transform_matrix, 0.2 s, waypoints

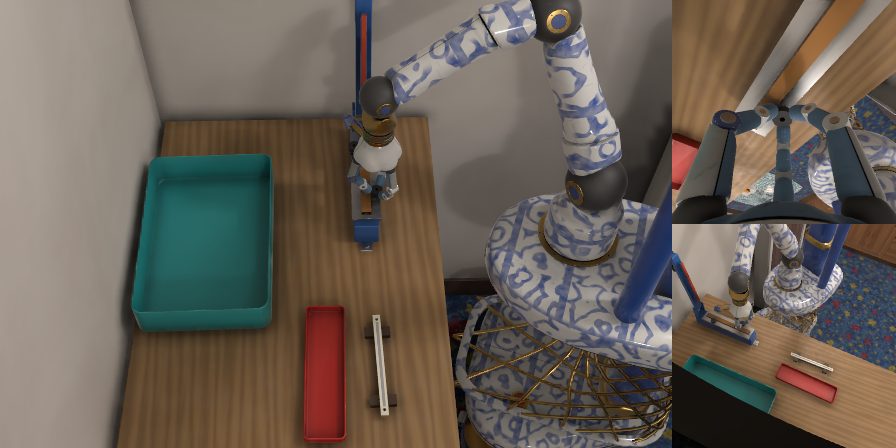R 467 71 90, 0 0 -100, -89 -45 0, 18, tips 0 -17 146, 12 9 146, -17 9 147. Camera 159 1132 1448, 21 -56 -80, -94 -33 -2
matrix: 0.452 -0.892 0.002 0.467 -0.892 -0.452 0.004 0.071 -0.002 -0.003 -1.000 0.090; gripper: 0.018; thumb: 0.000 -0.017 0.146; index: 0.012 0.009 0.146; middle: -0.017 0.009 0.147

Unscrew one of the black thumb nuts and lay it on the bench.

matrix: 0.444 -0.896 0.002 0.466 -0.896 -0.444 0.004 0.072 -0.002 -0.003 -1.000 0.092; gripper: 0.005; thumb: 0.000 -0.018 0.146; index: 0.013 0.009 0.146; middle: -0.018 0.009 0.147
